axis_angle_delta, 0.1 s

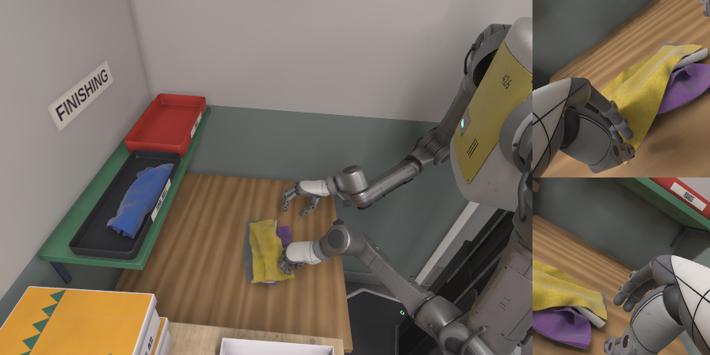R 478 -80 95, 33 18 -93, 92 13 36, 43, tips 14 22 134, 25 80 135, 7 81 135, -11 81 131. L 425 99 39, 5 -6 -100, -98 -18 -4, 5, tips 17 -40 134, 25 -61 135, 7 -61 135, -12 -62 131. Base. Camera 363 647 885, 22 -71 -66, -94 -33 4

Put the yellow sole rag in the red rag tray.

right position: 0.7 -0.9 0.4; rotation: -0.13 0.57 -0.81 2.4; gripper: 4.6; thumb: 0.0 -0.2 0.0; index: 0.0 0.1 0.0; middle: 0.0 0.1 0.0; ring: 0.0 0.1 0.0
left position: -0.3 -0.1 -0.1; rotation: -0.20 0.98 -0.05 4.0; gripper: 1.4; thumb: -0.1 0.6 0.0; index: 0.0 -0.6 0.0; middle: 0.0 -0.6 0.0; ring: 0.0 -0.6 0.0
